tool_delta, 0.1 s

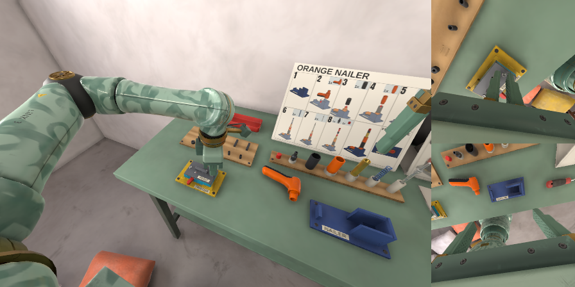R 321 169 154, 0 100 -1, 92 -1 -40, 110. L -8 384 295, -1 100 0, 1 0 -100, 13. Base. Head 24 43. Camera 449, 0 69 73, 100 0 0

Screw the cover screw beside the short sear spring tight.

R500500500 L502502500500500493500 B500500500
